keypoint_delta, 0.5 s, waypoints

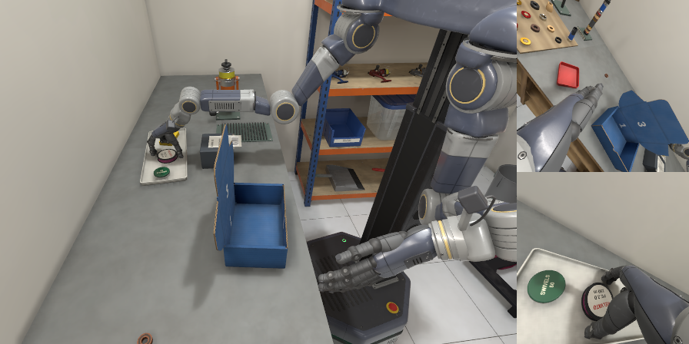R -326 591 869, 0 100 0, -98 0 20, 89, tips 15 -5 124, 24 99 125, 6 99 125, -10 40 66, -21 39 60. L 161 400 348, -60 25 76, 60 -48 63, 29, tips 55 -104 74, 27 -143 97, 4 -153 102, -18 -144 97, -40 -123 85. Base. Camera 616, 1 61 79, 100 -1 0

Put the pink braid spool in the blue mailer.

R500505500490500503509500497t500506500i500495500m500495500r500500500l500500501 L500500500502498503497502497t500500500i500500500m500500500r500500500 B500500500
